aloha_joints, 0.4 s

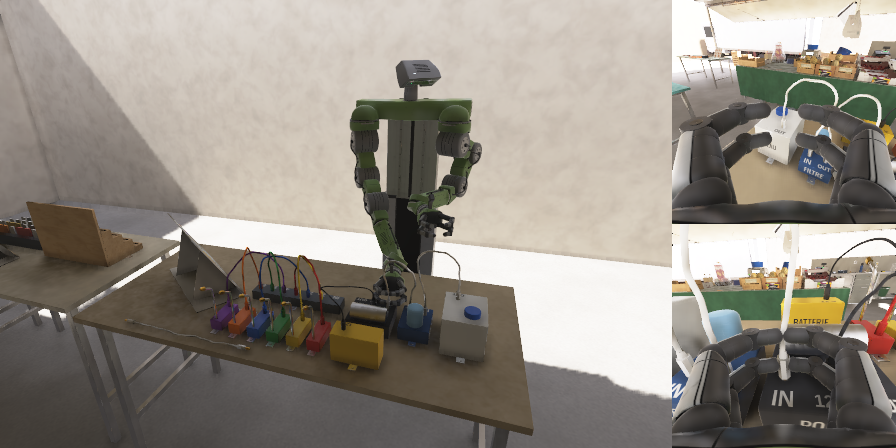R joints -31 16 35 13 39 40 37, 718 66 91, 99 10 -3, 10 -99 -1, 0, tips 18 -8 129, 18 7 130, -18 11 129, -18 -12 129. L joints -23 -68 93 71 84 59 -26, 539 209 287, 89 44 -6, 45 -90 0, 26, tips 18 21 131, 18 -21 131, -18 -21 131, -18 21 131. Torso joints 721. Base. Camera 1811 294 827, -87 -32 -38, -34 94 -3
[-0.404, -1.179, 1.615, 1.240, 1.463, 1.029, -0.460, 0.21, 0.018, 0.021, 0.131, 0.018, -0.021, 0.131, -0.018, -0.021, 0.131, -0.018, 0.021, 0.131, -0.548, 0.275, 0.605, 0.233, 0.679, 0.700, 0.652, 0.00, 0.018, -0.008, 0.129, 0.018, 0.007, 0.130, -0.018, 0.011, 0.129, -0.018, -0.012, 0.129, 0.721, 0.000, 0.000, 0.000]

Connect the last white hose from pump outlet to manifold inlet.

[-0.400, -1.172, 1.617, 1.232, 1.468, 1.025, -0.463, 0.21, 0.018, 0.021, 0.131, 0.018, -0.021, 0.131, -0.018, -0.021, 0.131, -0.018, 0.021, 0.131, -0.535, 0.314, 0.519, 0.248, 0.622, 0.689, 0.717, 0.00, 0.018, 0.009, 0.116, 0.018, -0.019, 0.109, -0.018, -0.015, 0.109, -0.018, 0.014, 0.109, 0.721, 0.000, 0.000, 0.000]
